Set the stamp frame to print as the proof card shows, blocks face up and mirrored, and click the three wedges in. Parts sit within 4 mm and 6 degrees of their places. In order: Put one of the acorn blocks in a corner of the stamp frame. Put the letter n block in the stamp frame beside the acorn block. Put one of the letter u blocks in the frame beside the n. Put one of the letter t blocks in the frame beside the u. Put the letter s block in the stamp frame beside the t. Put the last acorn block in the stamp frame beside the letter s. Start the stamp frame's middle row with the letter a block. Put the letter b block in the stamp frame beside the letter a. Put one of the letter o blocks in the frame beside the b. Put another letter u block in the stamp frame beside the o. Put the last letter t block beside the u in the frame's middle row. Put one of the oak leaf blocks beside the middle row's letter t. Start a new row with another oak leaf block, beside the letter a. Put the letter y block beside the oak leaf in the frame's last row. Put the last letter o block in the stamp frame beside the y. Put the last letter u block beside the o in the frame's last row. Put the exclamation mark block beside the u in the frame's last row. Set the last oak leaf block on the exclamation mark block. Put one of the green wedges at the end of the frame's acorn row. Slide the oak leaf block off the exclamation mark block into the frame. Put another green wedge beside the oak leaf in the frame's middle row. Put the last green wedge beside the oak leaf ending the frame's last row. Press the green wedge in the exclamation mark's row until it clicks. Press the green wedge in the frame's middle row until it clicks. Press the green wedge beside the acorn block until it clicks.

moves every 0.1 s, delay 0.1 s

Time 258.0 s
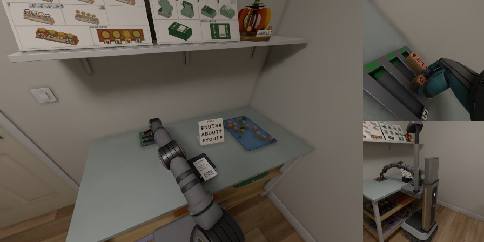C538 R446662416498600506462494592015t514520604i514558606m506537553e491596321

R503473500500501500500t499498501m499500505
R507470500500503500500i499501500m499500505
R516467499499507501500
R527461498499513502500
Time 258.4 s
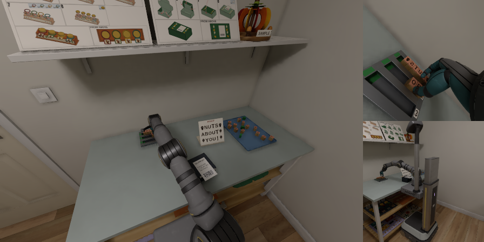C538 R447654416498600506464494593018t513518605i513560605m505537560e491593320

R541456497499520503500
R554458495499527504500m500500501
R563463494499532505500
R568468494499535505500
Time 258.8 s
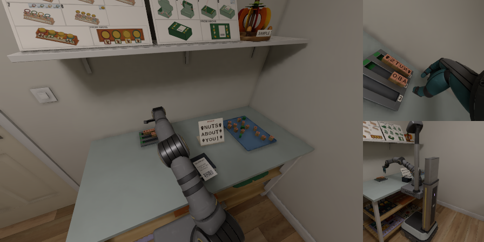C538 R461640415495600506488494599018t513518605i513561605m505536562e493582315

R570470494499536506500
R571472494500536506500e500485483
R572473493501536506500
R572474493502536505500
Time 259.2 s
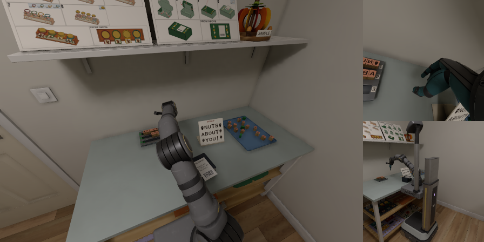C538 R485629413490599508530495595018t513518605i513561605m505536562e494573308

R572474493502536505500
R571475493502537505500
R571477493503537504500
R571479493504537504500
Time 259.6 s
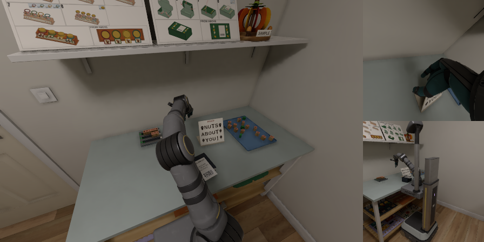C538 R510620411488598515568497573018t513518605i513561605m505536562e495570305

R571484493505536503500
R571489493505536503500
R570495493505536502500
R570498493505536502500
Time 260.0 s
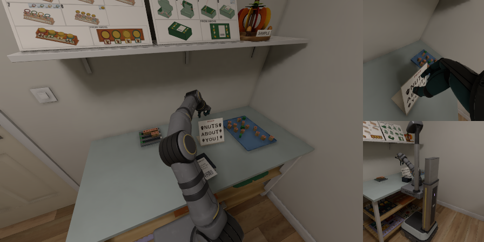C538 R531615410492597524591497542018t513518605i513561605m505536562e497572308

R570500493506537501500
R570500493506537501500
R569503494506536500500
R569506494506536500500
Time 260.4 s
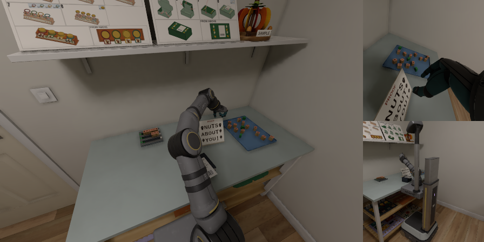C538 R559615407504594533600498494018t513518605i513561605m505536562e502578317

R566517494506534499500
R560532494505531498500
R550544495504526498500
R539549497504521498500
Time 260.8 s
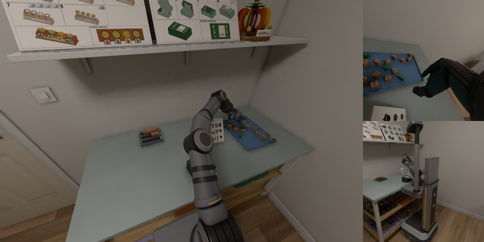C538 R582622406518592534589499455018t513518605i513561605m505536562e514588327

R529544498503515499500
R520534498502510499500
R512521499501506500500
R505510499
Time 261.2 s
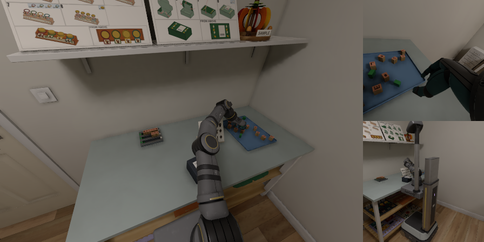C538 R592636405526591533580500439018t513518605i513561605m505536562e522598332

hold
hold
hold
hold
hold
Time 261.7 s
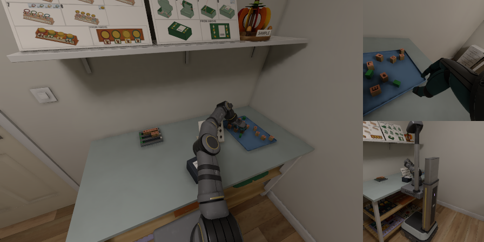C538 R593638405526591533579500438018t513518605i513561605m505536562e524599333

hold
hold
R499500500
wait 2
R500499500
hold
B500499500
B500492500
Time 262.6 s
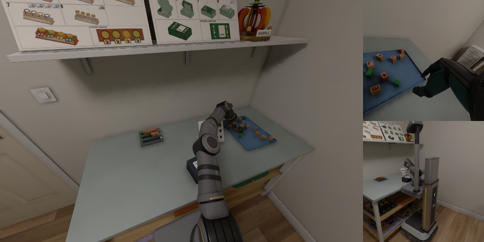C538 R592638405526591533579500438018t513518605i513561605m505536562e523599333

B500480500
B499464500
B498451500
B498442500
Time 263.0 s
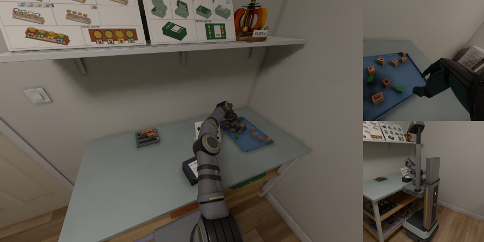C538 R593637405526591533579500438018t513518605i513561605m505536562e522599332

B499437500
B499436500
B499440500
B498449500
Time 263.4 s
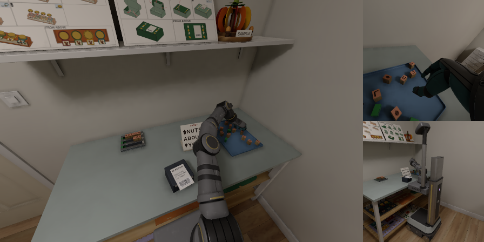C538 R592638405526591533579500438018t513518605i513561605m505536562e520599332

B499460500
B499474500
hold
hold
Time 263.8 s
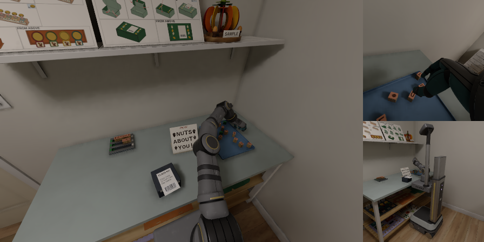C538 R592638404526591533579500438018t513518605i513561605m505536562e522599332

hold
hold
hold
hold
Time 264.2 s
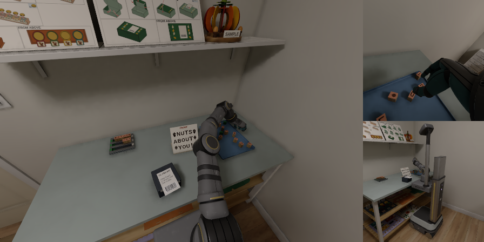C538 R592638405526591533579500438018t513518605i513561605m505536562e523599333

R500501500
R500509500
R500520499
R499534499
R499543499
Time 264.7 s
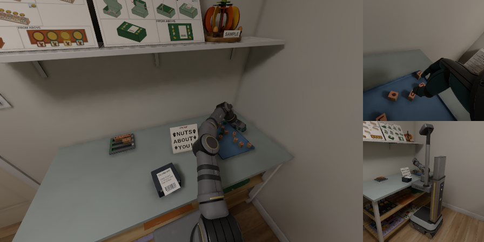C538 R592640405526591533579500438018t513518605i513561605m505536562e523600333

R499541499
R499531500
R500517499
R500508500
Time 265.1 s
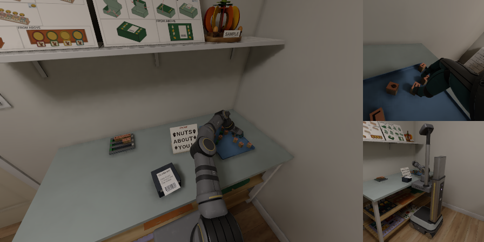C538 R592654404526591533579500438018t513518605i513561605m505536562e521605334

hold
hold
hold
R502507500500501500500
R503515500
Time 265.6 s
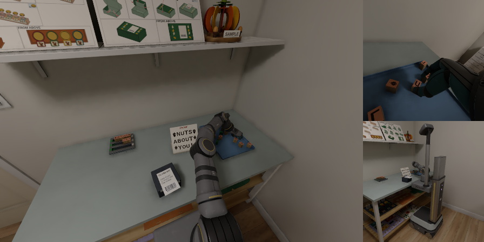C538 R592656404526591533579500438018t513518605i513561605m505536562e521606334

R503520500
R502517500t500504500i500498500
R501510500t500506500i500496500
hold
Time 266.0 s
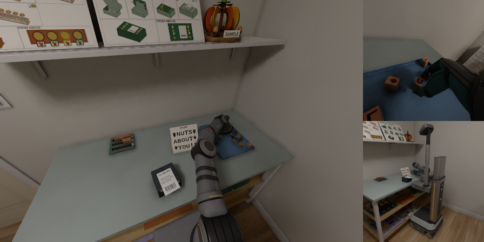C538 R593661404526591533578500438018t513518605i513561605m505536562e522609335

Rt500505500i500496500
Ri500496500
Rt500501499i500499500
Rt500505498i500495499m500500499
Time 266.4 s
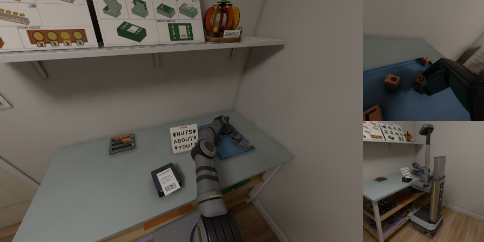C538 R593663404526591533578500438011t513523605i513557605m505536562e522610335

Rt500509497i501492498m500500497
R500498500i501491498
R500493500t501509498m500500497
R500485500i501491498m500500497
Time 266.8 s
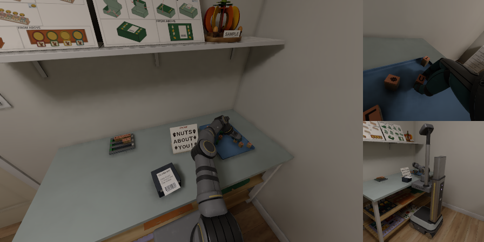C538 R593663404526591533578500438010t513525604i513557605m505536559e522610335

R500474500
R499466500500499500500m500500497
R493465501500497500500
R484469501500493500500
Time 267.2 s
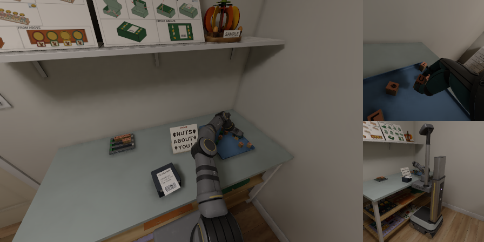C538 R593654404526591533578500438009t513525604i513557605m505537556e522606334

R469469502500486500500m500500498
R456466502500479500500
R443464502500473500500
R437464502500470500500m500501499e452460466
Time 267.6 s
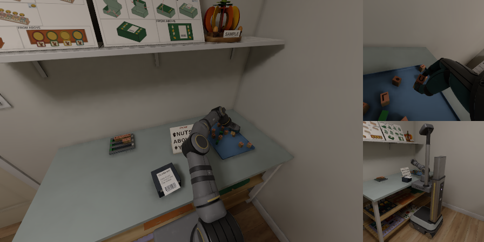C538 R582642405520591538588500453009t513525604i512557605m505537554e512596331

R433465502499469500500
R433466503499468500500
R433466504500468500500
R433466504500468500500
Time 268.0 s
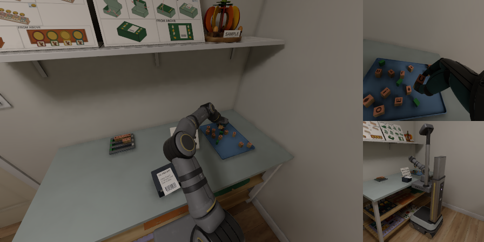C538 R558630406505591542599500489010t513525604i512557605m505537553e498582318

R432467504500468500500
R431470504500467500500
R430477505500466500500
R428484506500465501500
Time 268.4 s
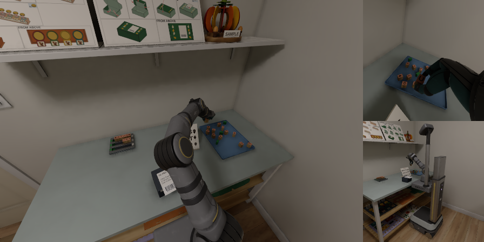C538 R537620407491591541597499523010t513525604i512557605m505537553e494571304

R426491506499464501500
R425496506499464501500
R425499506500464500500
R424502506500464501500
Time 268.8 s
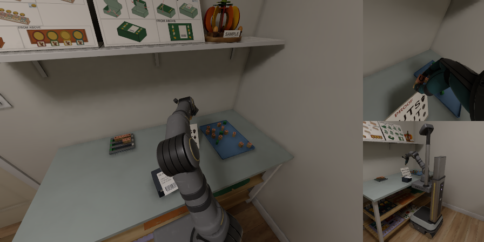C538 R511616408474591533579500561010t513525604i512557605m505537553e498564297

R425506506500464501500
R426512506500465501500
R429522506500466501500
R431530507500467501500
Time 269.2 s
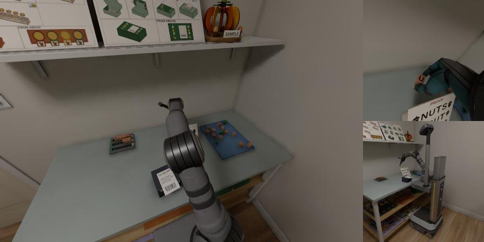C538 R481618410462591517541500591010t513525604i512557605m505537553e501564299

R433536507500468501500
R435540507500469501500
R436542506500470501500
R438543506499471501500
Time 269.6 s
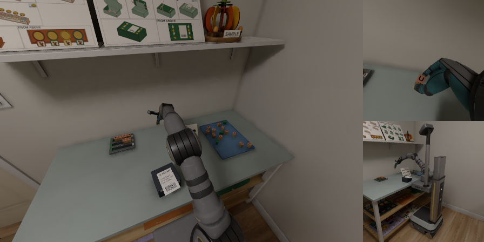C538 R460629411459591504509500600010t513525604i512557605m505537553e501570309

R443541506499473501500
R451538505499476501500
R464531504500482502500
R476523503500488502500
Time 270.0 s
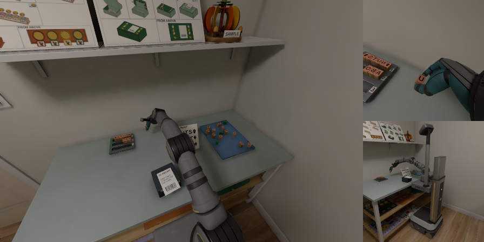C538 R437644411461591488472500596010t513525604i512557605m505537553e498587321

R488513502500494501500
Rt500508498m500500499
hold
R501500500500500501500
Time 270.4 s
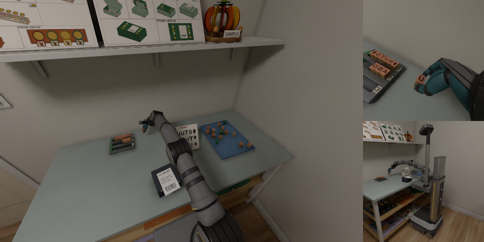C538 R432649412461591485465500594010t513525604i512557605m505537553e497597325

hold
hold
B500501500
B500509500
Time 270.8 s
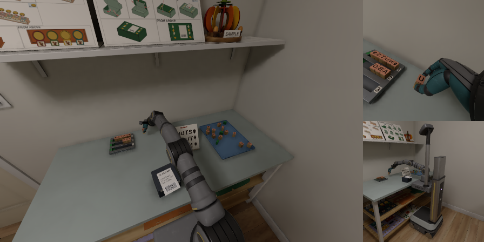C538 R432649412460591485465500594010t513525604i512557605m505537552e497597325

B501522500
B501538500
R497500499 B501551501
B501559501
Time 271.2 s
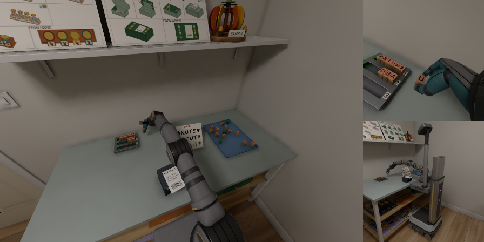C538 R432649412460590485465500594010t513525604i512557605m505537552e499597326

B502561501
B502557500
B501549500
B500536500
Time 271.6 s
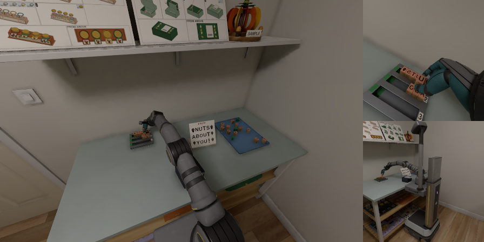C538 R433649412460591485465500594010t513525604i512557605m505537552e500597326

B500520501
hold
hold
hold
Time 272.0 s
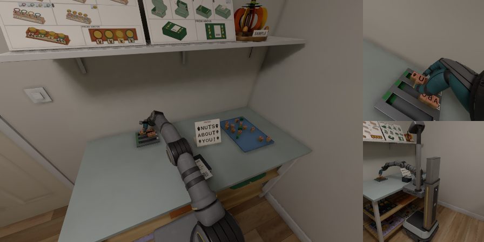C538 R433649412460591485465500594010t513525604i512557605m505537552e497597326

hold
hold
hold
R501500500
R503504500503501500500
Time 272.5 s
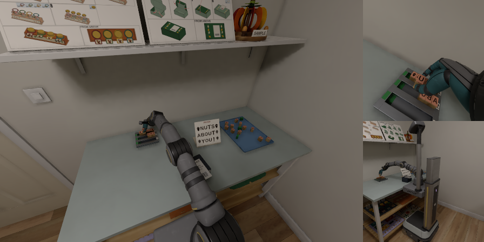C538 R432649412460591485465500594010t513525604i512557605m505537552e497597325

R506508499505502500500
R506507498505502500500i502490497
hold
hold
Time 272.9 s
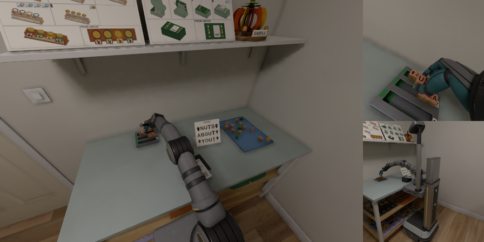C538 R434651412460591490466496594010t513525604i513557605m505537552e498593324

hold
R501509501500501500500
R501518501501502500500
R502523501
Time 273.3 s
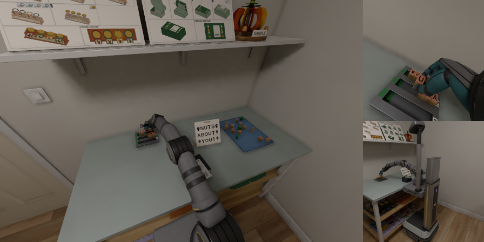C538 R434653412460591491467495594010t512524604i513556605m505537552e498593324

R502521501
R502517501
R501513500
R502510500
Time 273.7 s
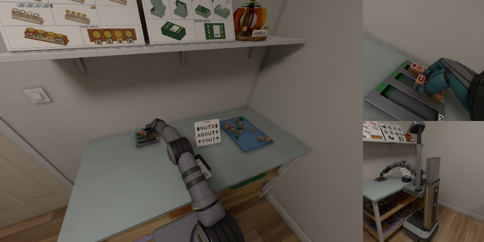C538 R434659412460591492468494595010t512524604i513556605m505537552e498596325

R502508500
Rt501510498i500492498
R501502500
hold
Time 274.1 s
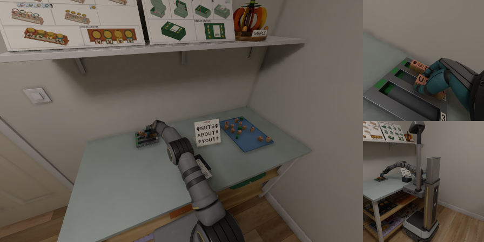C538 R435662412460591492468494595010t513524604i513556605m505537552e498597326

hold
R500500500
hold
hold
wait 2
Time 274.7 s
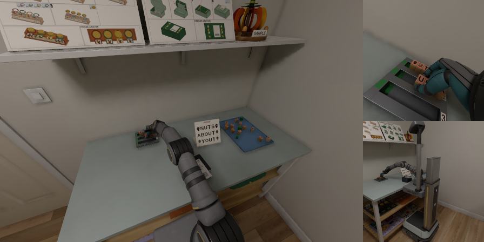C538 R435662412460591492468494595010t513524605i512556605m505537552e498597326

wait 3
Rt501508498
Rt501504499i501496499
Rt500499500i500501500
hold
Rt500498500i500501500
Rt500497500i500502500
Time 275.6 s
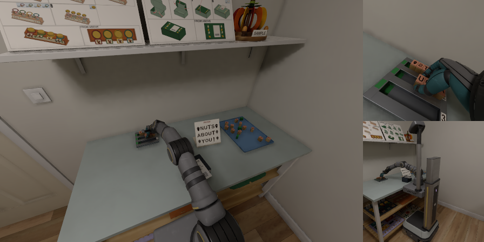C538 R435662412460591492468494595012t513523605i512558605m505537552e498597326

hold
Rt499497500
Rt499497500
R501492500i500499500
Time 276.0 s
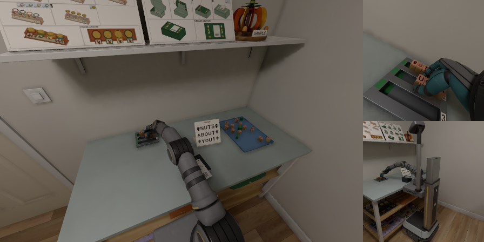C538 R435662412460591492468494595014t513522604i512559605m505537552e498597326

R501480501t499497500
R505471500t499496500i500499500m500500502
R512472498500499500500t500498500i500501500m500500505
R525472496501498499500
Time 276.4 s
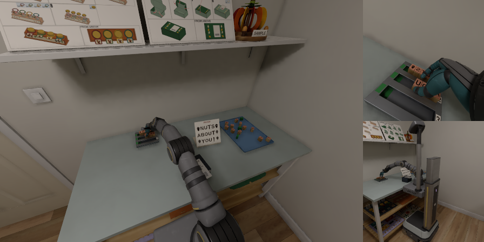C538 R435657412460591492468494595017t512519604i512559605m505537553e498594325

R539470493501498498500m500500505
R553467491501497496500i500501500
R561467489501497495500
R565468488502496495500m500500502
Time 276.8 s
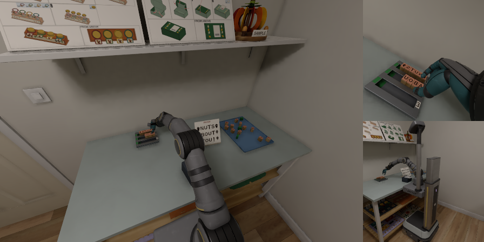C538 R449646410463592493466494594019t512518604i513560605m505537559e506582322

R567469488502497496500
R568470488502496495500m500500502
R568471488501496495500m500500502
R568471488501496495500
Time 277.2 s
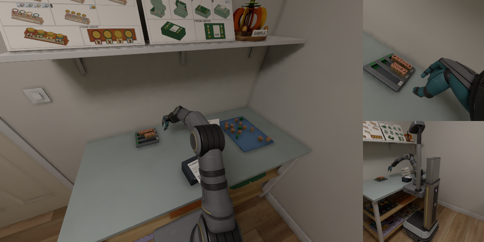C538 R472635406468595494462493592019t512518604i513561605m505537560e518570315

R569472488502497495500
R569471488502497495500m500500501
R568472488502496495500
R568472488502496496500
